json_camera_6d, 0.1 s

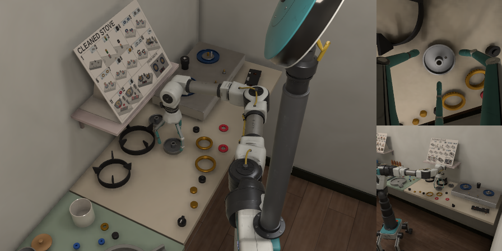R -70 73 1900, 0 71 71, 100 -7 7, 111, tips 0 -62 199, 53 31 200, -53 31 200. Base. Camera 1434, 0 -71 -70
{"arm": {"position": [-0.070, 0.073, 1.900], "rotation": [-0.098, -0.703, 0.704, 0.995, -0.072, 0.067], "gripper": 0.111, "thumb": [0.000, -0.062, 0.199], "index": [0.053, 0.031, 0.200], "middle": [-0.053, 0.031, 0.200]}, "base": [0.000, 0.000, 0.000]}

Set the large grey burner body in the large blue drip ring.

{"arm": {"position": [-0.070, 0.091, 1.917], "rotation": [-0.098, -0.703, 0.704, 0.995, -0.071, 0.067], "gripper": 0.111, "thumb": [0.000, -0.062, 0.199], "index": [0.053, 0.030, 0.200], "middle": [-0.054, 0.031, 0.200]}, "base": [0.000, 0.000, 0.000]}
